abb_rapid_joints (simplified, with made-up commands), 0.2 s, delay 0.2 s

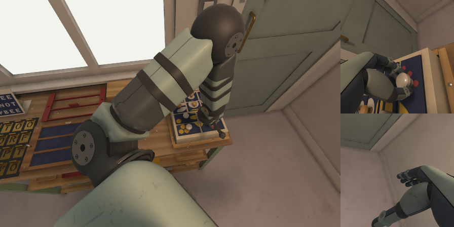R joints 153 -12 -61 123 -57 -9 -17, 430 -359 358, 0 0 -100, 100 0 0, 81, tips 13 -10 103, 18 89 104, 3 90 105, -11 90 102. L joints 124 -6 12 120 17 32 15, 472 144 102, -1 1 -100, -100 -3 1, 24, tips 13 -20 105, 20 -57 106, 5 -57 106, -9 -36 47. Torso joints 795. Base. Head 47 58. Camera 101 48 713, 36 38 -85, 73 -69 0
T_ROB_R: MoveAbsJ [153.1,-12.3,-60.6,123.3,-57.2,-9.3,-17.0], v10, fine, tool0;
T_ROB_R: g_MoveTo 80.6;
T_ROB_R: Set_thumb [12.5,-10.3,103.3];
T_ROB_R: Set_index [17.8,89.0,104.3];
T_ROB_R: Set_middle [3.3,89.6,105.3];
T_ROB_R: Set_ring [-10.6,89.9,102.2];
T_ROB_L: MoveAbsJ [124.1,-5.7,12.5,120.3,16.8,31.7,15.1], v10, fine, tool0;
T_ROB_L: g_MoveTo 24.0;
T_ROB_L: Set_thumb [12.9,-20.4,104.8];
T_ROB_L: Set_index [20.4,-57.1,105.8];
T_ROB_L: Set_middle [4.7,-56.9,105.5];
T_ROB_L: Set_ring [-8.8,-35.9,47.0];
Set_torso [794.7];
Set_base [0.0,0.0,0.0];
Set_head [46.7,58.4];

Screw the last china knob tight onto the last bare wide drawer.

T_ROB_R: MoveAbsJ [153.1,-12.4,-60.6,123.3,-57.2,-9.3,-17.0], v10, fine, tool0;
T_ROB_L: MoveAbsJ [121.7,7.6,-2.4,113.0,-27.0,14.3,-54.4], v300, fine, tool0;
T_ROB_L: g_MoveTo 9.0;
T_ROB_L: Set_thumb [11.5,-23.4,103.8];
T_ROB_L: Set_index [20.3,-52.4,104.7];
T_ROB_L: Set_middle [4.7,-55.5,105.3];
T_ROB_L: Set_ring [-8.7,-35.9,46.9];
Set_head [46.7,58.3];
